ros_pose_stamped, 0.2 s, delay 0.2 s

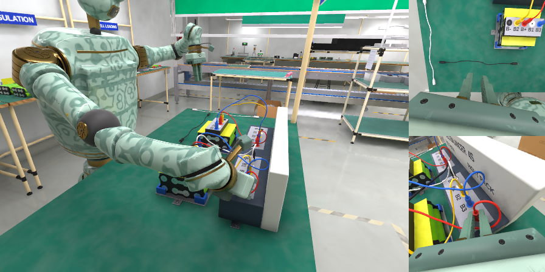R 704 -234 91, 28 73 -63, 94 -35 1, 11. L 367 343 251, 15 -3 -99, -20 -98 0, 20. Base. Camera 752 -695 431, -29 86 -41, 95 32 1
right_pose: {position: {x: 0.7044, y: -0.2338, z: 0.0913}, orientation: {x: -0.740, y: -0.516, z: -0.356, w: 0.243}}
right_gripper: {position: 0.0111}
left_pose: {position: {x: 0.3666, y: 0.3433, z: 0.2511}, orientation: {x: 0.992, y: -0.101, z: 0.074, w: 0.009}}
left_gripper: {position: 0.0202}
base: {forward: 0.0000, left: 0.0000, turn_left: 0.000}

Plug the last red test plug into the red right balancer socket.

right_pose: {position: {x: 0.7037, y: -0.2341, z: 0.0890}, orientation: {x: -0.746, y: -0.518, z: -0.344, w: 0.240}}
right_gripper: {position: 0.0000}
left_pose: {position: {x: 0.3689, y: 0.3426, z: 0.2506}, orientation: {x: 0.992, y: -0.101, z: 0.073, w: 0.009}}
base: {forward: 0.0001, left: 0.0000, turn_left: 0.000}
